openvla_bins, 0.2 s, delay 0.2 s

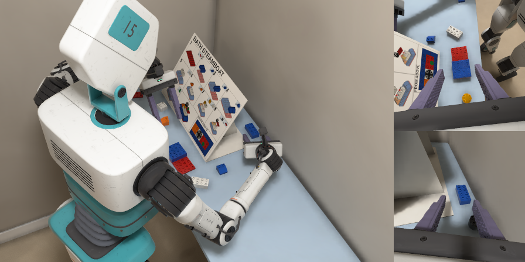R 215 23 1836, -10 -29 95, 100 -5 9, 60. L -99 -41 1759, 27 92 30, -86 37 -36, 69. Base. Camera 1433, 2 -67 -74

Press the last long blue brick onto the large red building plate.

128 127 130 129 130 129 119 128 128 128 128 128 128 137 128 128 128
